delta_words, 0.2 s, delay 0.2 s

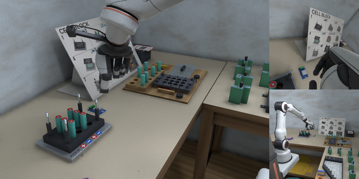R -99 347 717, -13 99 0, -12 -1 99, 6, tips 25 47 155, 25 87 157, 9 62 105, -14 57 94, -30 55 84. Base. Camera 469, 0 44 90, 100 0 0

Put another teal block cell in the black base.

R right 53 down 4 away 89 ccw 1 open 1t500501500i499499500m500500500l501500500 B500500500
